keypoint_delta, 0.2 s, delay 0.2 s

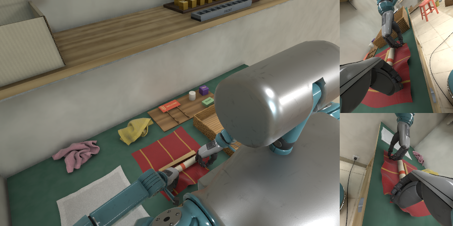R 115 781 532, -1 100 0, -100 -1 -3, 0, tips 16 41 122, 21 56 124, 4 57 124. L -35 780 426, 0 100 1, -41 1 -91, 4, tips 15 -38 124, 21 -57 125, 4 -58 125. Base. Camera 794, -4 66 75, 100 6 0

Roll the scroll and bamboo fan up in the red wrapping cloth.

R500501500500500500500500500t501506498i500496498m500499500 L500502501502500504498500496t500495499i500503499m500503500 B500500500
